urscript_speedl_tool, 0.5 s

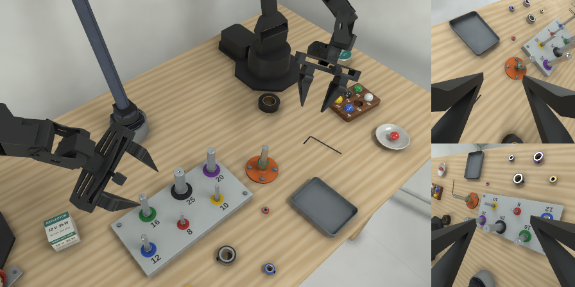R -133 592 370, 58 80 12, -46 44 -77, 66. L 226 640 620, -29 77 -57, -95 -29 10, 48. Camera 807, 0 79 62, 100 0 0

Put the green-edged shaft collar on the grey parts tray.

speedl(in_tool([0.000, 0.000, 0.000, 0.00, 0.00, 0.00]), a=5) # right
rq_move(0) # right
speedl(in_tool([-0.005, 0.063, 0.104, -0.21, 0.15, 0.67]), a=5) # left
rq_move(69) # left
